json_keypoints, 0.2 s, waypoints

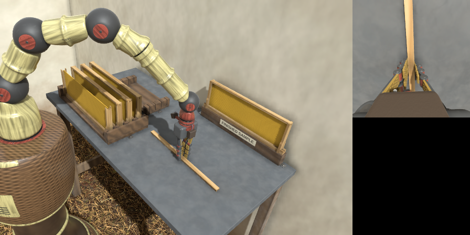R 202 -631 23, 0 1 -100, -77 64 0, 18. Base. Camera -753 -717 895, 81 11 -58, 19 -98 8
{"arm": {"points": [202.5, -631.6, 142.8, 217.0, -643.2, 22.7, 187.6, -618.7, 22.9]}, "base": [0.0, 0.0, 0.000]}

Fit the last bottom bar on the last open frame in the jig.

{"arm": {"points": [203.1, -630.9, 180.8, 213.8, -639.5, 60.8, 192.1, -621.5, 60.8]}}
